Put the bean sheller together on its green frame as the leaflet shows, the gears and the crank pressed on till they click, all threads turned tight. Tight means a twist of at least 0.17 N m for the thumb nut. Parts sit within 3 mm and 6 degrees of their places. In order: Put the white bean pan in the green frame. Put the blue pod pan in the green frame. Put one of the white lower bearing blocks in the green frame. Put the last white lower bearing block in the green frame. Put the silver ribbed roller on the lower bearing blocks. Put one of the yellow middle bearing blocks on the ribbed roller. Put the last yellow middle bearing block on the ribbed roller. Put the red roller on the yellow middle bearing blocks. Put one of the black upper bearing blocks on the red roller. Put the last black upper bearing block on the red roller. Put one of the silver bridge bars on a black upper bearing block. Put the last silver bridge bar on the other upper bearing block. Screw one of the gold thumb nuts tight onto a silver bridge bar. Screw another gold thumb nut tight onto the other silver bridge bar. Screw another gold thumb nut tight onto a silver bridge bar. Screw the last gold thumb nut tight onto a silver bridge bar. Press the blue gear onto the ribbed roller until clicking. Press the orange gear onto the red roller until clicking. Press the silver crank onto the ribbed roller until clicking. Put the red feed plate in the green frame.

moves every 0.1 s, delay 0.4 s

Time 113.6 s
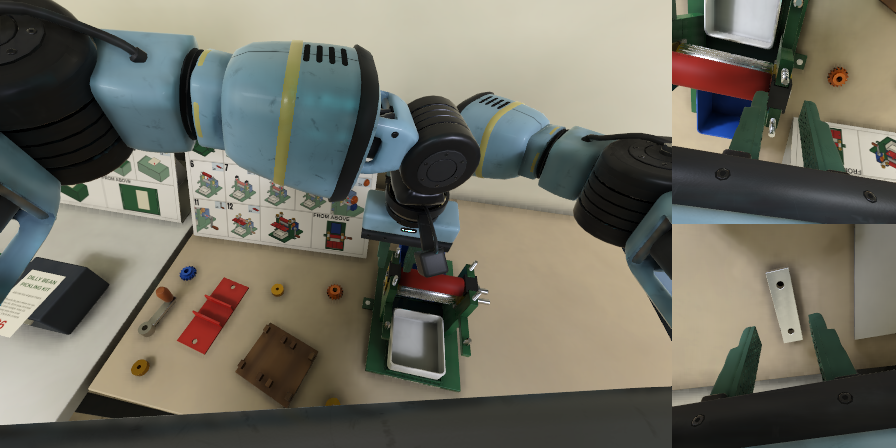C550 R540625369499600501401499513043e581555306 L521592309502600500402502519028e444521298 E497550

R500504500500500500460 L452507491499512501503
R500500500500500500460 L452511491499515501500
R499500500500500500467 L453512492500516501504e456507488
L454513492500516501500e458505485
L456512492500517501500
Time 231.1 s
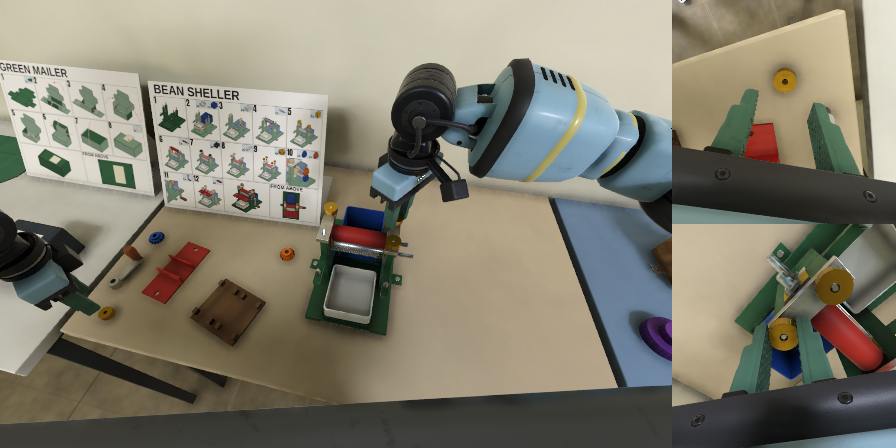C550 R527596333501600501419501442022e597548301 L386622305500600501425500566044e357546236 E497550

R499500499500557500500
R499500499500557500500e500499500
R499500499500557500500
R499500499500557500500
R498500499500557500500
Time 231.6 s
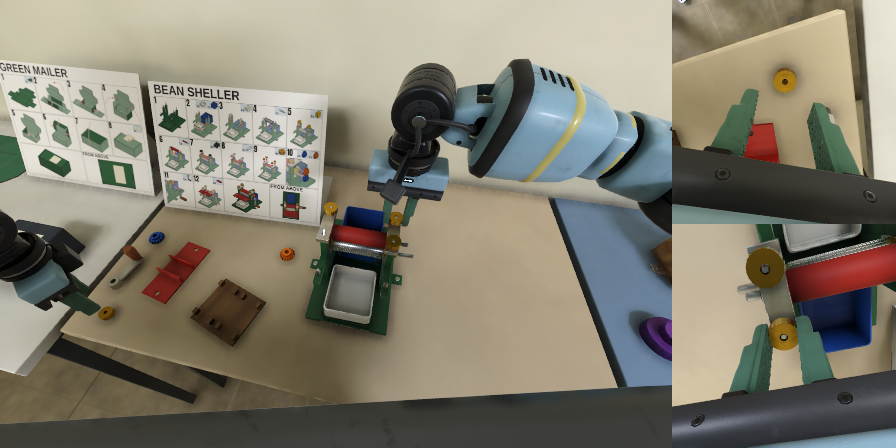C550 R527596333501600500409500542022e597548301 L386622305500600501425500566044e357546236 E497550

R498500499501557500500
R498500499501557500500
R498500500500556500500e499498501
R498500500500557500500
R498500500500557500500
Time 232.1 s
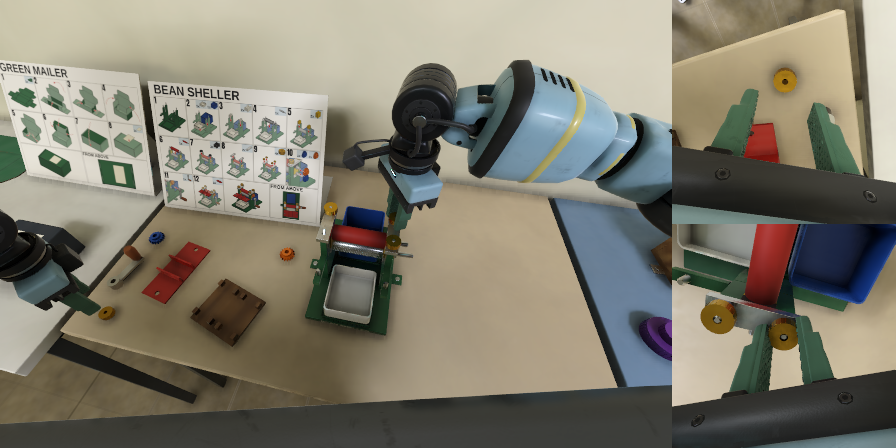C550 R527596333500600500502500600022e597549301 L386622305500600501425500566044e357546236 E497550

R499500500500557500500
R499500500500557500500
R499500500500557499500
R499500500500557499500
R499500500500557500500e498498501
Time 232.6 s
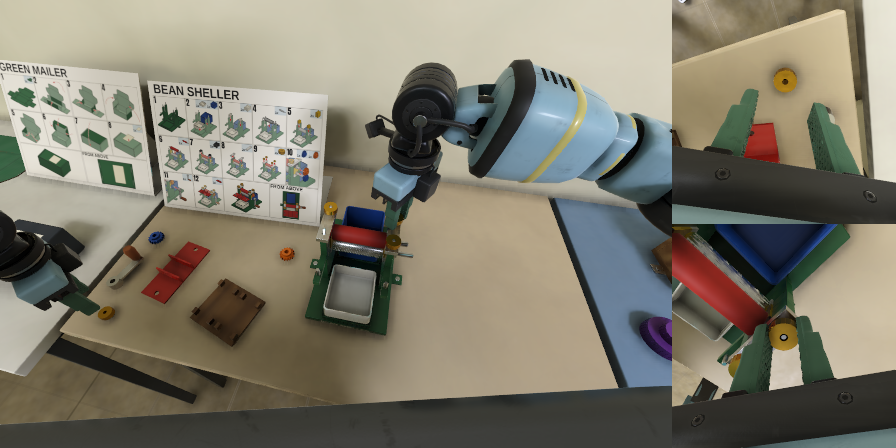C550 R527595332500600500582500557022e597549301 L386622304500600501425500566044e357546236 E497550

R499500500500557499500
R499500500500557499500
R499500500500556499500
R499500500500556500500
R499500500500556500500
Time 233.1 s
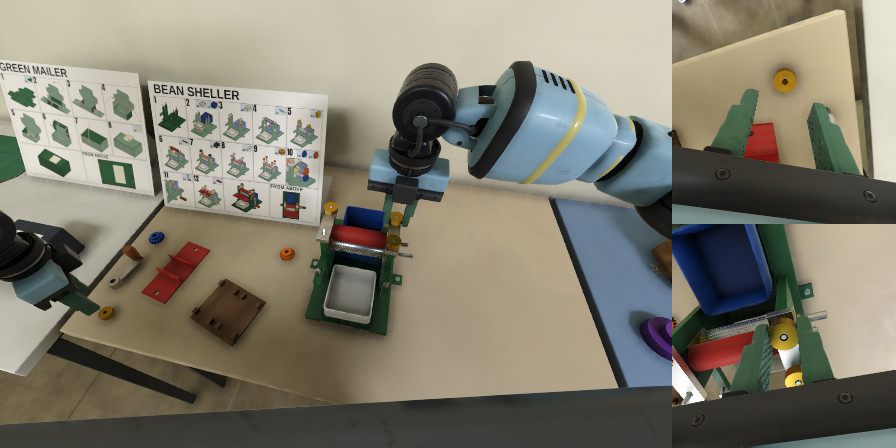C550 R527596332500600500589500455022e597549301 L386622305500600501425500566044e357546236 E497550

R499500500500552500500
R499500500500533500500
hold
hold
R499500500500500500500
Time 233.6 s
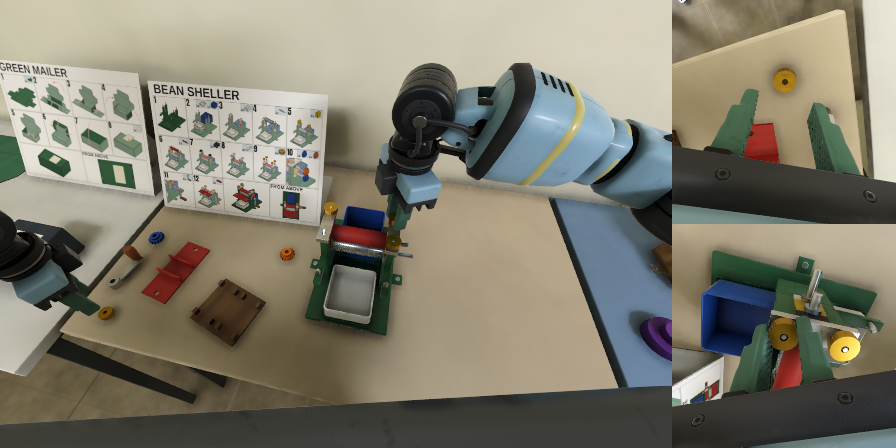C550 R527596332500600500507500400022e597551301 L386622304500600501425500566044e357546236 E497550

hold
R499500500500500500510
hold
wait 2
R501500500500496500500
R501500500500476500500e501495500
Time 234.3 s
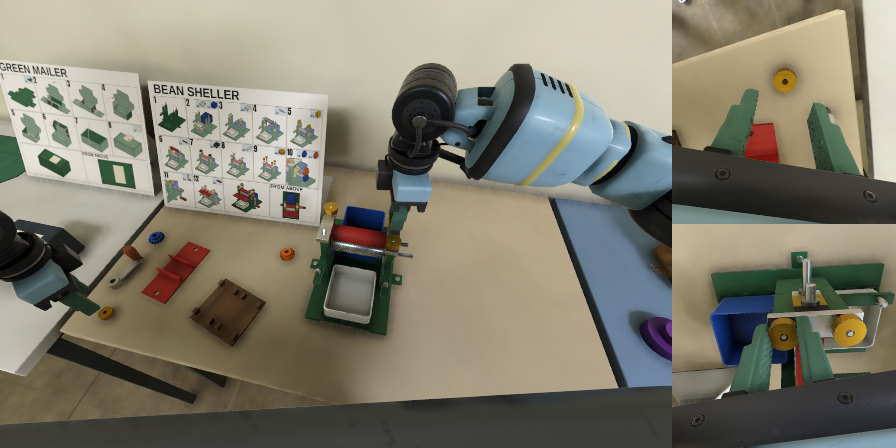C550 R527596332500600500496500400031e596551301 L386622304500600501425500566044e357546236 E497550

R500500500500455500500
R500500500500445500500
R500500499500443500500
R500500500500443500500
R500500500500444500500
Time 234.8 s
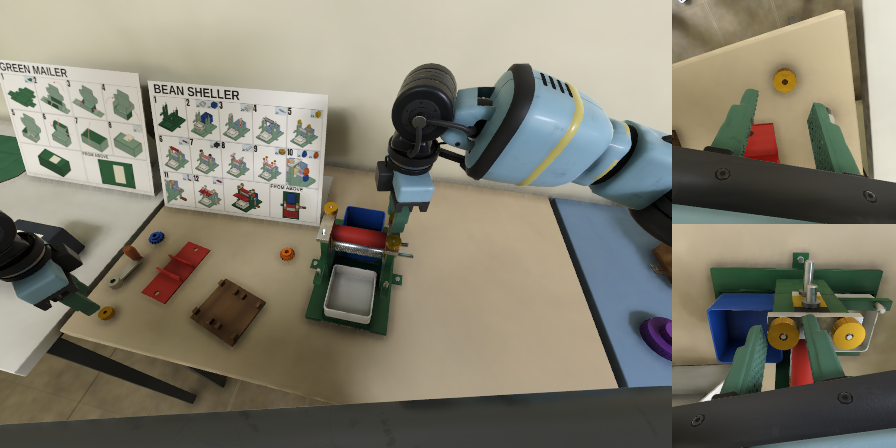C550 R527596333500600500521500402032e597550301 L386622305500600501425500566044e357546236 E497550

R500500500500444500500
R500500500500444501500
R500500500500443501500
R500500500500443500500
R500500500500443500500
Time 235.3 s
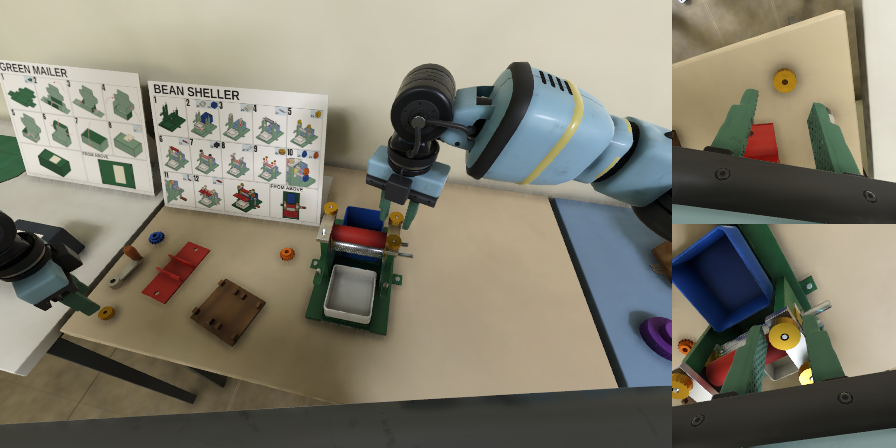C550 R527596332501600500596500471032e597549301 L386622304500600501425500566044e357546236 E497550

R500500500500444500500e500495500
R500500500500444500500
R500499500500444500500
R500501500500443500500
R500500500500443500500
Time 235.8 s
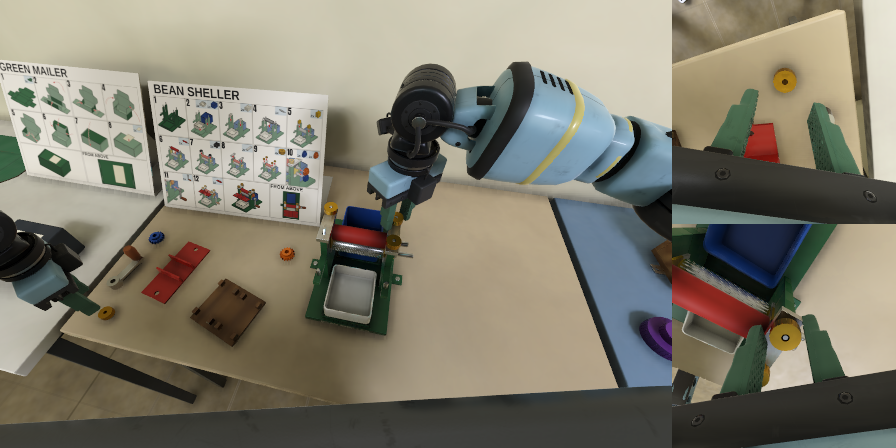C550 R527596332500600500571500570032e597549301 L386622305500600501425500566044e357546236 E497550

R500500500499444500500
R500500500499444500500
R500500500500443500500
R500500500500444500500
R500500500500446500500
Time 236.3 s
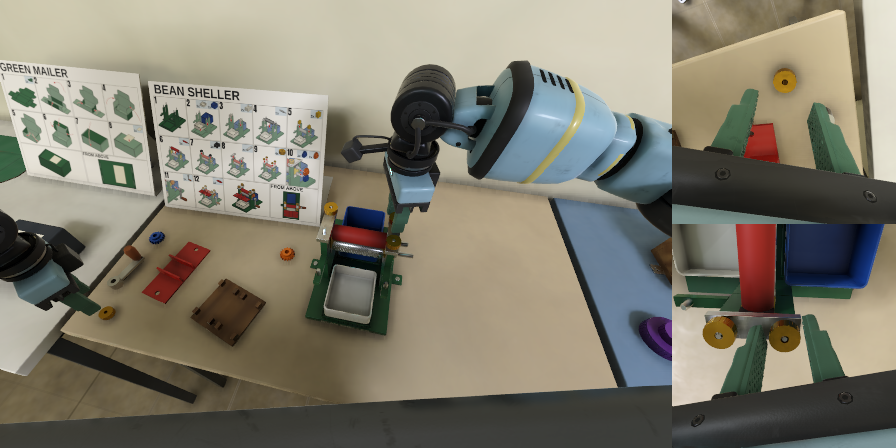C550 R527596333500600500473500596032e597548301 L386622305500600501425500566044e357546236 E497550

R500500500500454500500
R500500500500467500468
R500500500500482500500
hold
hold
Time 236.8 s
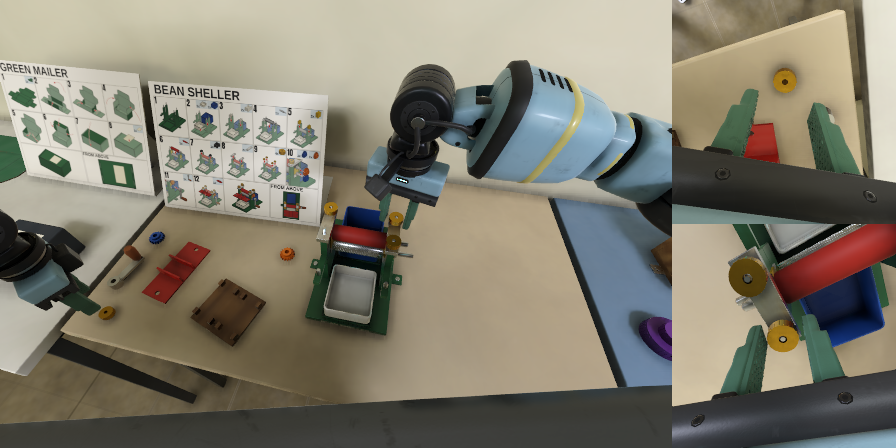C550 R527596333500600500403500526032e597548301 L386622305500600501425500566044e357546236 E497550

R499500500500504500500
R499500500500524500500e499497501
R499500500500546500500
R499500500500555500500
R499500500500557500500
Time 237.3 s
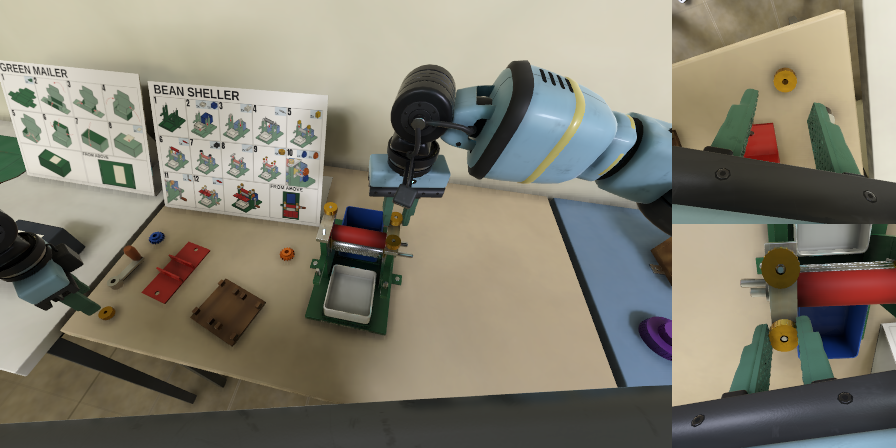C550 R527596332501600501400501505022e597548301 L386622305500600501425500566044e357546236 E497550

R499500500500557500500
R499500500500557500500
R500500500500556500500e501498500
R500500500501556500500
R500500500501557500500
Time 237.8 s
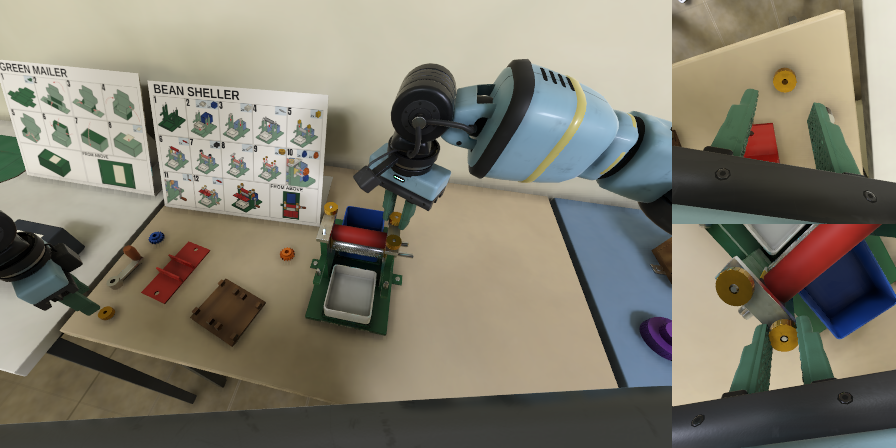C550 R527596332501600500439500579022e597548301 L386622304500600501425500566044e357546236 E497550

R500500500500557500500
R500500499500556500500
R500500499500557500500
R499500499500557499500
R499500499500556499500e499498500
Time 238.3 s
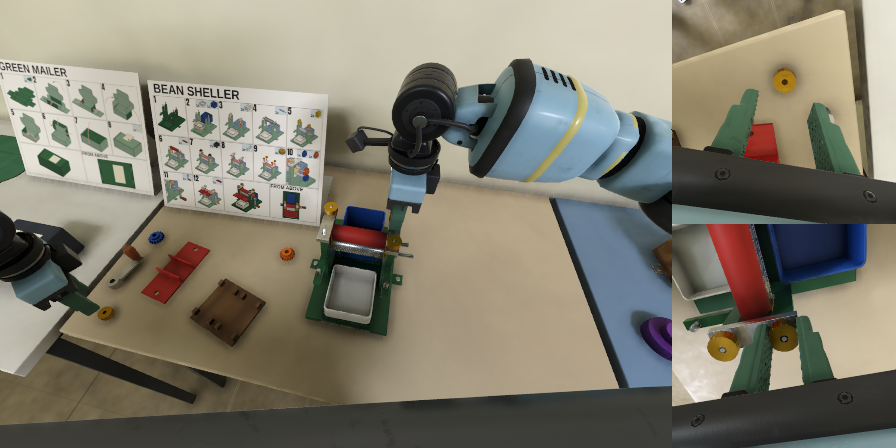C550 R527595332500600500550500587022e597548301 L386621304500600501425500566044e357546236 E497550

R499500499500556500500
R499500499500557500500
R499500499500557500500
R499500499500556500500
R499500499500556500500
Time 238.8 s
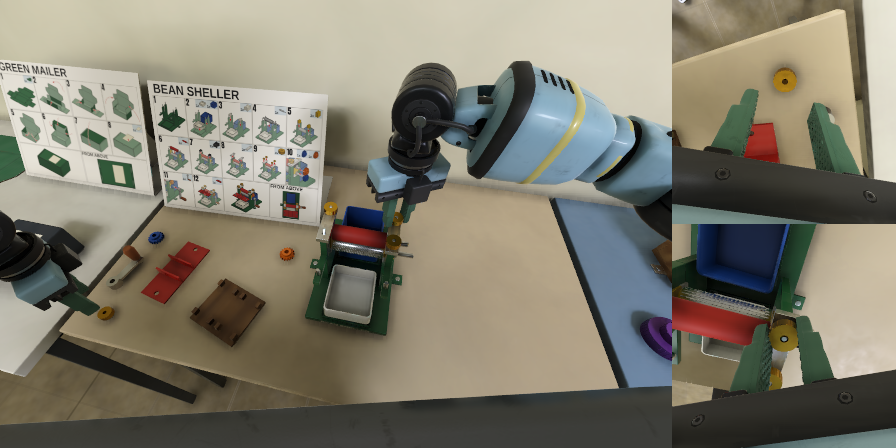C550 R527596333500600500600500509022e597549301 L386622305500600501425500566044e357546236 E497550

R498500499500557500500e499499501
R498500499500557500500
R498500499500552500500
R498500499500533500500
hold
